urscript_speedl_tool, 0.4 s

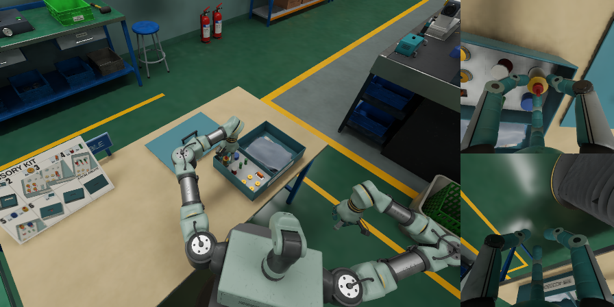R 502 913 407, 0 100 0, -97 0 24, 27, tips 0 -21 146, 19 11 147, -19 11 147. L 33 981 786, -11 99 0, -99 -11 2, 31, tips 0 25 147, 21 -12 146, -19 -11 146. Base. Camera 1062, 4 77 64, 100 -5 0

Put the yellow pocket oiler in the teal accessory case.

speedl(in_tool([0.000, 0.000, 0.000, 0.00, 0.00, 0.00]), a=5) # right
rq_move(207) # right
set_thumb([0.000, 0.000, 0.000]) # right
set_index([0.000, 0.000, 0.000]) # right
set_middle([0.000, 0.000, 0.000]) # right
speedl(in_tool([-0.005, -0.006, 0.012, 0.00, 0.00, 0.00]), a=5) # left
rq_move(226) # left
set_thumb([0.000, 0.000, 0.000]) # left
set_index([0.000, 0.000, 0.000]) # left
set_middle([0.000, 0.000, 0.000]) # left
set_base([0.000, 0.000, 0.000])
